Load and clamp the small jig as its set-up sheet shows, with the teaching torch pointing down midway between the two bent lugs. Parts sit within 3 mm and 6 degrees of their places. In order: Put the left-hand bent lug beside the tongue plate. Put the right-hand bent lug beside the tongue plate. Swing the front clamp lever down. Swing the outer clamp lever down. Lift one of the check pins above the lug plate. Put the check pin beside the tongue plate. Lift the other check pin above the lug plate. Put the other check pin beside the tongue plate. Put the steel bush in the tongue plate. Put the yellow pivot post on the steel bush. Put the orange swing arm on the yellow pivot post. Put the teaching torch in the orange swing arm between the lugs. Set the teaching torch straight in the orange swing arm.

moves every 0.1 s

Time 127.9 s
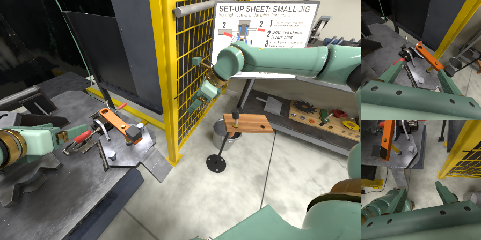C546 R515589354448585508524506597073e604535313 L420576313502556583600500497090e370539215 E476546

R559510515501492505500
R558511513501493504500
R558513511502493504500
R558514510502493505500
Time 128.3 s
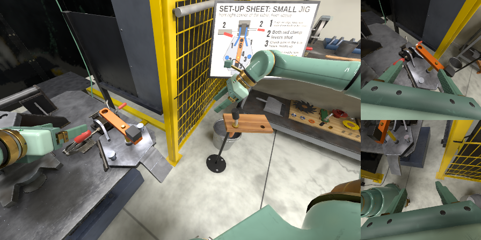C546 R541594360441581503513505599073e617540302 L420576313502556583600500497090e370539215 E476546

R559514510502493505500
R557514510502493505500
R554513509502494505500
R544511507502495504500
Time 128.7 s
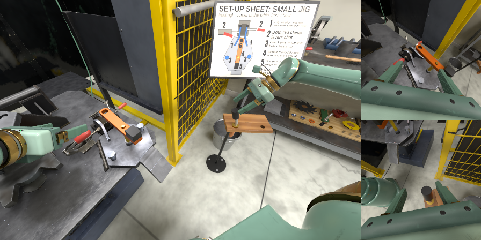C546 R566600364434575500503503600073e620543297 L420576313502556583600500497090e370539215 E476546

R532508505501496502500
R518504503
R508502501500499500500
hold
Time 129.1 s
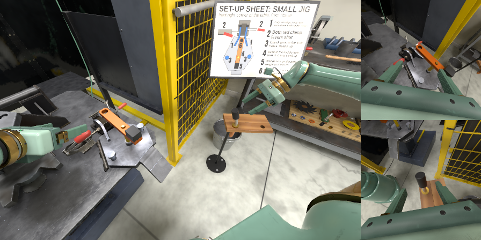C546 R575603366432574498500502600073e620543298 L420576313502556583600500497090e370539215 E476546

R501500500
R501500500
hold
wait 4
R499500499
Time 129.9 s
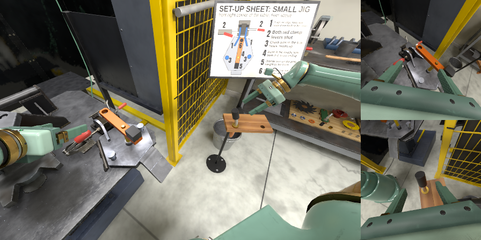C546 R576603366433574498499502600073e619544298 L420576313502556583600500497090e370539215 E476546

hold
hold
hold
R494506500
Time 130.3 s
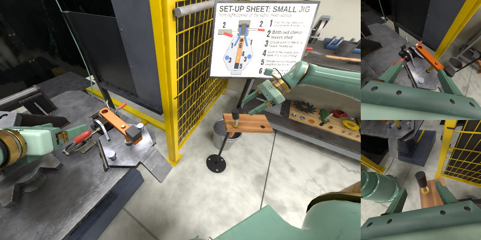C546 R575603366433574498500502600073e620544298 L420576313502556583600500497090e370539215 E476546

R488512500
R485515500501499500500
R484516500e495500506
R485515500
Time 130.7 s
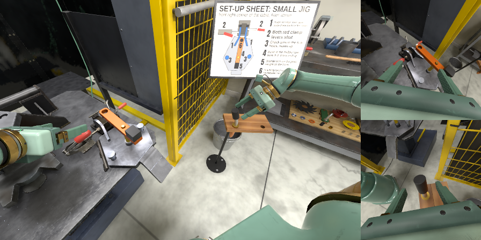C546 R568610366432574498498502600073e617544300 L420576313502556583600500497090e370539215 E476546

R487513500
R488513499
R490511499
R494506499
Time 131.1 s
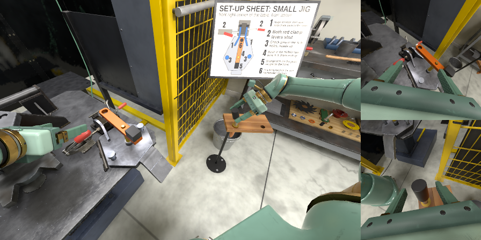C546 R564615366432574498499502600073e615545303 L420576313502556583600500497090e370539215 E476546

hold
hold
R500499500500500500460
R500499500500500500460
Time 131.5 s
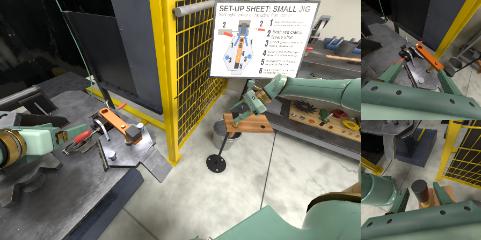C546 R563616366432574498499502600046e615546303 L420576313502556583600500497090e370539215 E476546

R500499500500500500460
R501499499500500500467
hold
R500500499
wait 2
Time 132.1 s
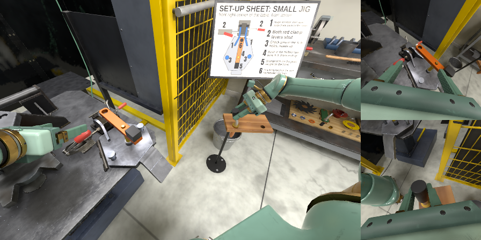C546 R564615366433574498499502600031e615546303 L420576313502556583600500497090e370539215 E476546

R500488500
R500476500
R500467500
R500462500500500500500
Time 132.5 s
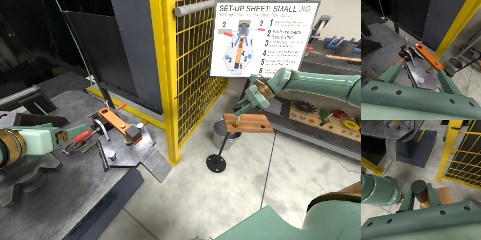C546 R563607366433574498499502600031e617544301 L420576313502556583600500497090e370539215 E476546

R500461501
R500463501
R500463500
R498464500
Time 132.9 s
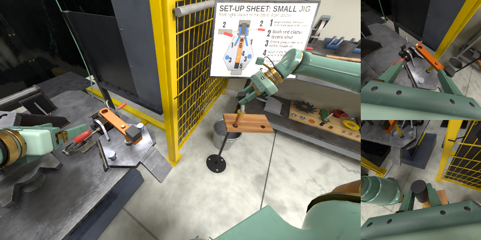C546 R564591366433574498499502600031e619541299 L420576313502556583600500497090e370539215 E476546

R490468500500501500500
R480473501
R469477502500502500500 L500500499
R460479502500503500500
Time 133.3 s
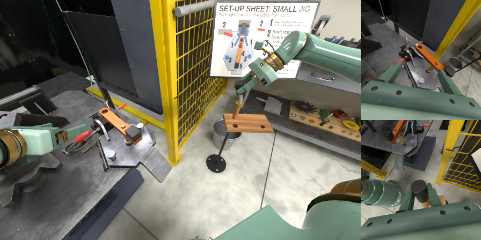C546 R555579367433575499501502600031e617539300 L420576313502556583600500497090e370539215 E476546

R451480502500504500500e487491515
R443481502500505500500e482488519
R439482502501505500500e478488521
R439484502501505500500e475488521
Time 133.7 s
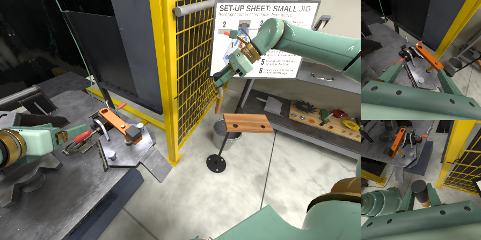C546 R532572368434575503507503600031e610534308 L420576313502556583600500497090e370539215 E476546

R439483501500506500500
R439483500500506500500
R439484500501506500500
R438484500501506500500
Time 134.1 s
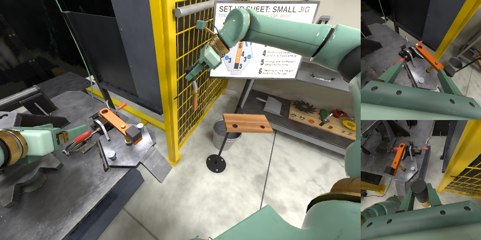C546 R505566368435575508516503599031e595529318 L420576313502556583600500497090e370539215 E476546

R439483499500506500500
R439483498500506500500
R439483498501507500500e451480511
R439484497501507500500
